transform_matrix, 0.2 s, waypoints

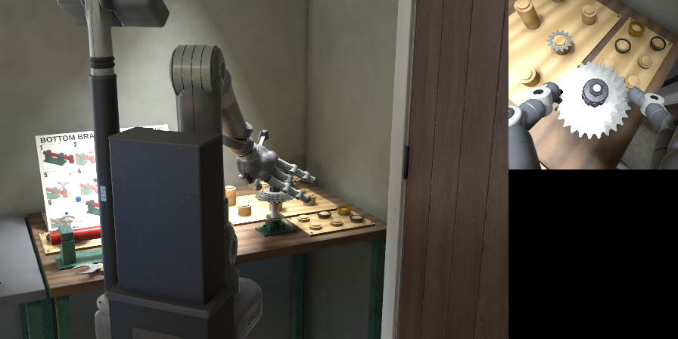R 569 30 131, 68 -15 -72, -17 -98 4, 91, tips 0 -57 176, 30 125 157, 0 57 178, -30 123 158. Base. Camera -1137 -600 683, 89 36 -26, 37 -93 -1
matrix: 0.711 -0.172 0.682 0.569 -0.094 -0.984 -0.150 0.030 0.697 0.043 -0.716 0.131; gripper: 0.091; thumb: 0.000 -0.057 0.176; index: 0.030 0.125 0.157; middle: 0.000 0.057 0.178; ring: -0.030 0.123 0.158
base: 0.000 0.000 0.000

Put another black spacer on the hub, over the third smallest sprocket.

matrix: 0.711 -0.172 0.682 0.569 -0.094 -0.984 -0.150 0.031 0.697 0.043 -0.716 0.131; gripper: 0.093; thumb: 0.000 -0.059 0.176; ring: -0.030 0.124 0.157
